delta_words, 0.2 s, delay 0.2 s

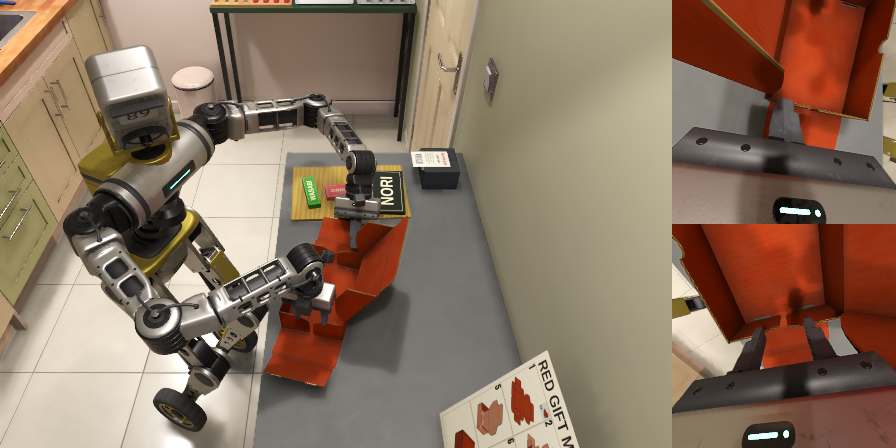R -56 975 656, 2 100 6, 96 0 -28, 53. L 49 961 873, -6 86 -50, -97 7 24, 0. Base. Camera 1053, 0 71 70, 100 0 0

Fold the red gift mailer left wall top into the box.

R left 2 down 24 near 2 tipleft 3 open 1 L right 1 up 18 away 53 tipnear 3 ccw 12 tipleft 4 B500500500
